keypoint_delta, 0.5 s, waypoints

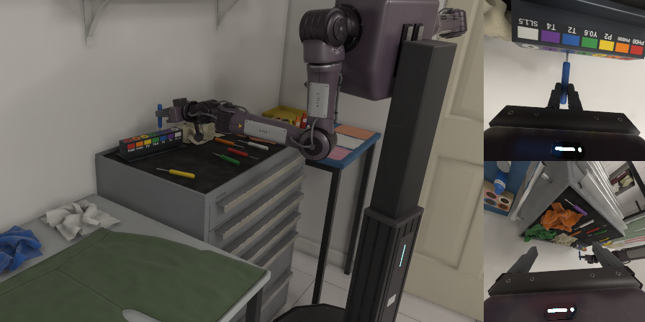R 303 387 1693, -72 67 -18, 24 0 -97, 110. L -243 449 1439, -79 25 56, -57 0 -82, 13. Base. Camera 1545, 3 39 92, 100 -7 0

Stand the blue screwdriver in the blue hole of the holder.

R500500500 L500513500508499511493499490 B500500500
